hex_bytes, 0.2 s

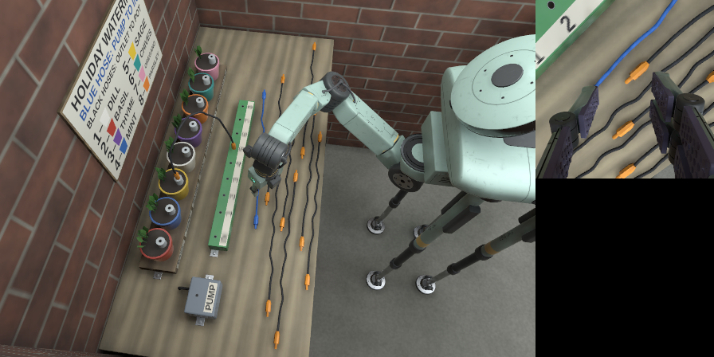R -18 997 484, -8 99 11, 77 -1 64, 46. Base. Camera 1131, 0 89 45, 100 0 0

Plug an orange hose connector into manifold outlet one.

81984C8677E87209909D0800800800
